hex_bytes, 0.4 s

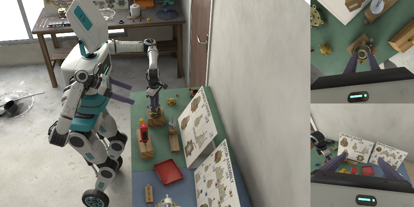R -168 992 1295, 85 52 9, 16 -10 -98, 128. L -57 1336 1602, 0 100 0, -44 0 -90, 36. Base. Camera 1456, -3 63 77, 100 4 0

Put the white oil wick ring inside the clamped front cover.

8008008008008008000007FE802925800800800BE5800800800
